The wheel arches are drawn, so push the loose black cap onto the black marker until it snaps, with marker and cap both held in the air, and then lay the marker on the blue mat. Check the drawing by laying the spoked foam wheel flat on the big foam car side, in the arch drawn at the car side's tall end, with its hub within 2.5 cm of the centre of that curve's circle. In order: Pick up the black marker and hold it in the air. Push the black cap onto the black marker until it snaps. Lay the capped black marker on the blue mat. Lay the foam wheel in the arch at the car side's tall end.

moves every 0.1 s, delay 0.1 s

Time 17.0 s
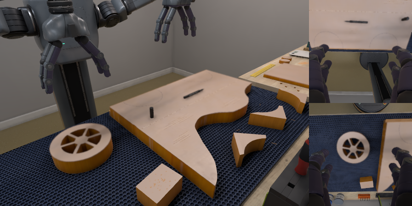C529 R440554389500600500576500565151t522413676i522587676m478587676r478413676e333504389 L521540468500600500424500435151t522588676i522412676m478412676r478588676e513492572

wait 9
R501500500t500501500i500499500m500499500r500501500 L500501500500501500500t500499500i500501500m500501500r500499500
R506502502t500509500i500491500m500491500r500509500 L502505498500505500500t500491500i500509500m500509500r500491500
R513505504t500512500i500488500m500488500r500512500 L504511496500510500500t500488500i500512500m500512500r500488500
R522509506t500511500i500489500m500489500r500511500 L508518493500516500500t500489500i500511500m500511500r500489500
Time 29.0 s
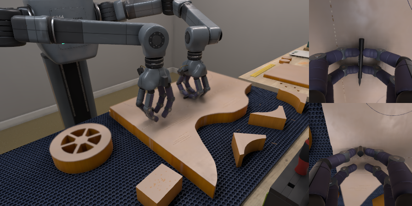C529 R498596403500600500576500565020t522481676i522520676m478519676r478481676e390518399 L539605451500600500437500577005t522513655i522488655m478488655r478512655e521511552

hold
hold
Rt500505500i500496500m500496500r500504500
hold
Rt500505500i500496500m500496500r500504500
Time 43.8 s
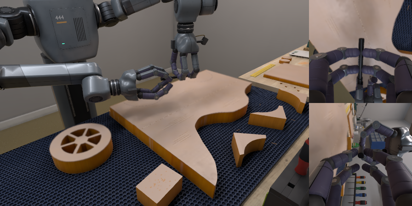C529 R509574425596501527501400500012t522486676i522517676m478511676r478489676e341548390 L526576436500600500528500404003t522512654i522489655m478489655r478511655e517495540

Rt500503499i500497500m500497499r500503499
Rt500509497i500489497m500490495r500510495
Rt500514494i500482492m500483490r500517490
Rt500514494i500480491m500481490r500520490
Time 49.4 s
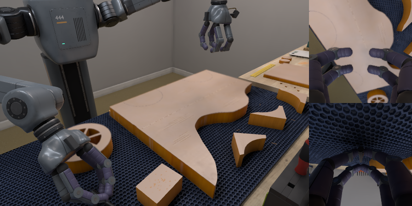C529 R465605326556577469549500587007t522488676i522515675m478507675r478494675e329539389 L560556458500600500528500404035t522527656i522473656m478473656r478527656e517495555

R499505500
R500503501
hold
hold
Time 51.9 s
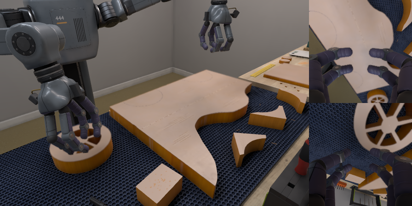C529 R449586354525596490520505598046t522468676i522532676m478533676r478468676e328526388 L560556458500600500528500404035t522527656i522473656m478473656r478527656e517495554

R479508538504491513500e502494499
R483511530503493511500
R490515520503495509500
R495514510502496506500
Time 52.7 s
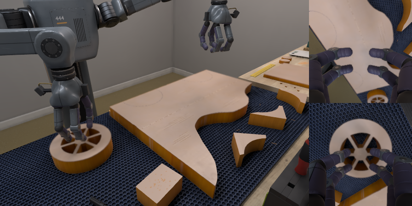C529 R437593376500600500500500600046t522468676i522532676m478533676r478468676e329525387 L560556458500600500528500404035t522527656i522473656m478473656r478527656e517495554

R500508500
R500516500
R499521500
R499520500
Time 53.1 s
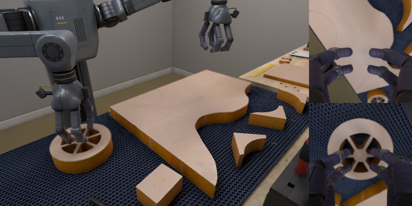C529 R437597376500600500500500600046t522468676i522532676m478533676r478468676e329526387 L560556458500600500528500404035t522527656i522473656m478473656r478527656e517495555

R500516500500500500500
R500511500
R500505500
hold
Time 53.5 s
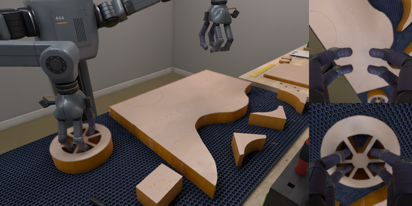C529 R437604376500600500500500600046t522468676i522532676m478533676r478468676e330529387 L560556458500600500528500404035t522527656i522473656m478473656r478527656e517495555

hold
Rt500504500i500497500m500496500r500505500
Rt500512500i500489500m500488500r500513500
Ri500489500m500488500
Rt501500500i500494500m500499499r500502499
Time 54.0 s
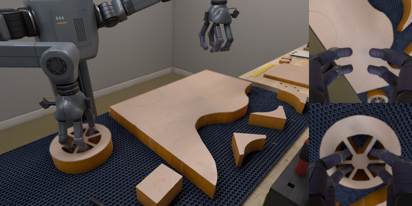C529 R437604376500600500500500600038t522472676i522529676m478529676r478472676e330529387 L560556458500600500528500404035t522527656i522473656m478473656r478527656e517495555

Rt500501498i500496498m500494497r500505497
Rt500505497i500492496m500489495r500510495
Ri500493497m500490497r500511497
Rr500510497
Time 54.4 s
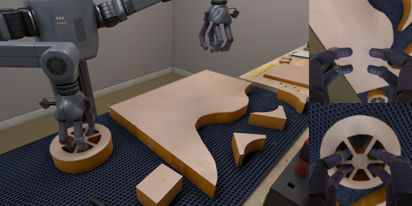C529 R437604376500600500500500600036t522472676i522527676m478528676r478473676e330529387 L560556458500600500528500404035t522527656i522473656m478473656r478527656e517495555

Rm500492498
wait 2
R500491500
R500480500
R500464501
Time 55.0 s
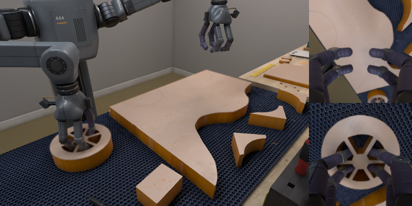C529 R437603376500600500500500600034t522474675i522527675m478527675r478474675e329529387 L560556458500600500528500404035t522527656i522473656m478473656r478527656e517495554

R502454505e502483499
R510458517
R518470531
R523486541
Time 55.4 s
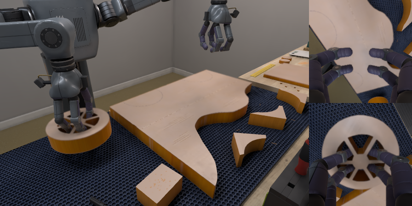C529 R439586379501600500500500600033t522474675i522527675m478527675r478475675e330523387 L560555458500600500528500404035t522527656i522473656m478473656r478527656e517495554

R526495544 L501500500
R526500546e532496499
R525501546m500491498r500507498 Le500499500
R525500546
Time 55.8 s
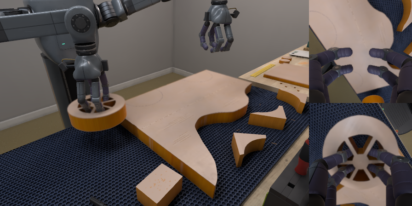C529 R450582398500600500500500600033t522474675i522526675m478527675r478475675e342522386 L560556458500600500528500404035t522527656i522473656m478473656r478527656e517495554

R526500547m500492498
R526501547
R526500546t500503500i500496499m500494499r500506499
R526500546t500502500i500497499m500495499r500504499
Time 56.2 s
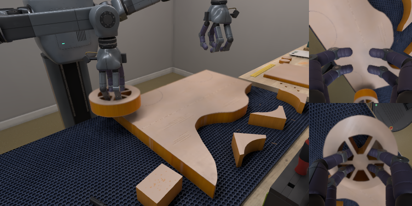C529 R462583418500600499500501600032t522475675i522526675m478526675r478475675e358521387 L560556458500600500528500404035t522527656i522473656m478473656r478527656e517495555

R526500546
R526500546e541499514
R525501545r500505499e537496515
R521505539e533500515 Le500501499
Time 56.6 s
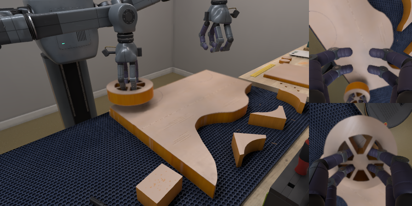C529 R474583438499600500500500600032t522474675i522526675m478526676r478475676e376521392 L560555458500600500528500404035t522527656i522473656m478473656r478527656e517494555

R517510531t500503499i500496499m500494498r500506498e526506513
R511514519m500495499r500505499e517507509
R504518510e508508504
R501514503t500502499i500497499m500496499r500504499
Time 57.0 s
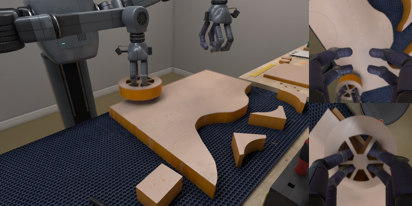C529 R482587452499600500500500600032t522475675i522526675m478526675r478475675e388522397 L560556458500600500528500404035t522527656i522473656m478473656r478527656e517494554

R500510501
hold
hold
R500499499
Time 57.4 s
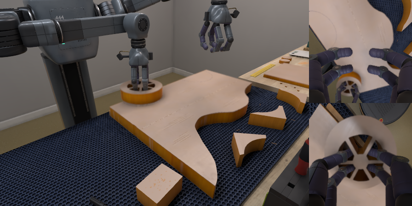C529 R482592453500600500500500600032t522475675i522526675m478526676r478475676e389524398 L560556458500600500528500404035t522527656i522473656m478473656r478527656e517495554

hold
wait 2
R500501500t500501500i500499500m500498500r500502500
Rt500499500i500501500m500501500r500499500
Rt500498500i500502500m500502500r500498500
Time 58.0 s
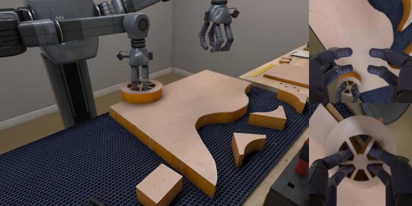C529 R482592453500600500500500600032t522475675i522526675m478526676r478475676e388524397 L560556458500600500528500404035t522527656i522473656m478473656r478527656e517495555

Rt500497500i500503500m500503500r500497500
R499498500t500496500i500504500m500504500r500496500
R499494500t500496500i500504500m500504500r500496500
R500486500i500502500r500495500
R500479500t500498500i500502500m500502500
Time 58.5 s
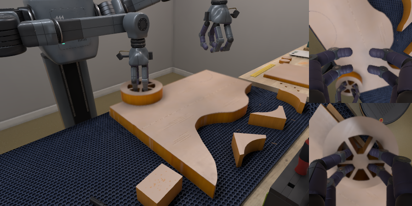C529 R482591453500600500500500600041t522470675i522530675m478530676r478471676e388524397 L560556458500600500528500404035t522527656i522473656m478473656r478527656e517495554

R499469500t500498501i500501501m500502500
R498461497i500502501e497482499
R494459489r500499500
R489463481
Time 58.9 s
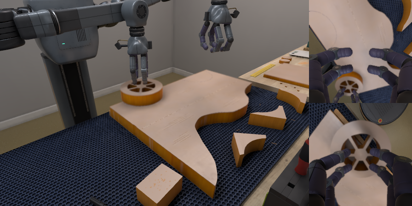C529 R482578452501600500500500600046t522467676i522532676m478533676r478468676e388519397 L560556458500600500528500404035t522527656i522473656m478473656r478527656e517495554

R484472472
R481480467
R482487468
R485490473e479496492
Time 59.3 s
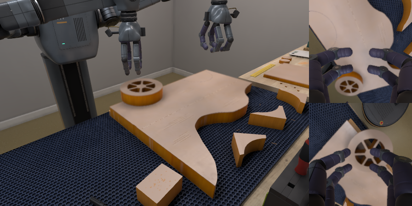C529 R475565441501600500500500600046t522467676i522533676m478533676r478467676e379515393 L560556458500600500528500404035t522527656i522473656m478473656r478527656e517495555

R488493480e485495495
R492495486
R496498493
R499499497
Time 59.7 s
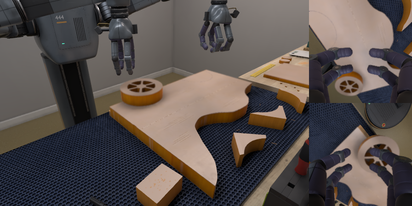C529 R470562432500600500500500600046t522467676i522533676m478533676r478467676e371514390 L560556458500600500528500404035t522527656i522473656m478473656r478527656e517494555

hold
hold
hold
hold
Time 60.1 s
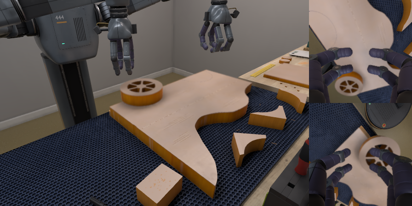C529 R469561431500600500500500600046t522467676i522533676m478533676r478467676e370514390 L560556458500600500528500404035t522527656i522473656m478473656r478527656e517494555

hold
hold
hold
hold
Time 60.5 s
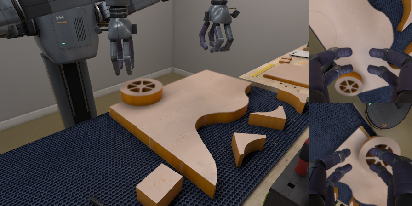C529 R469561431500600500500500600046t522467676i522533676m478533676r478467676e370513390 L560556458500600500528500404035t522527656i522473656m478473656r478527656e517494555

hold
hold
hold
hold
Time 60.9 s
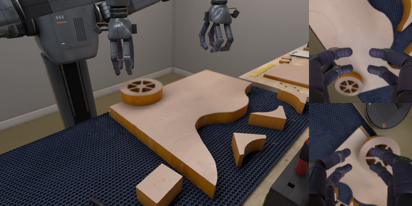C529 R469561431500600500500500600046t522467676i522533676m478533676r478467676e370513390 L560556458500600500528500404035t522527656i522473656m478473656r478527656e517494555

done
